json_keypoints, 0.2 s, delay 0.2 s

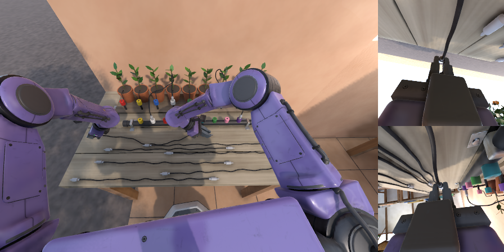R 472 -161 61, -11 -72 -68, 99 -16 2, 12. L 553 427 65, 10 73 -68, -99 10 -3, 12. Base. Camera 122 -10 657, 57 -9 -82, -15 -99 0
{"right": {"points": [485.1, -74.4, 142.7, 456.5, -158.4, 60.3, 488.2, -163.6, 60.9]}, "left": {"points": [541.2, 339.7, 146.8, 536.8, 428.7, 64.8, 568.7, 425.4, 65.8]}, "base": [0.0, 0.0, 0.000]}

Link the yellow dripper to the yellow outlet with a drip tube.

{"right": {"points": [509.2, -31.1, 243.6, 491.3, -89.3, 139.7, 510.7, -94.7, 141.3]}, "left": {"points": [566.1, 320.8, 273.6, 566.2, 383.0, 170.4, 586.1, 384.0, 173.1]}}
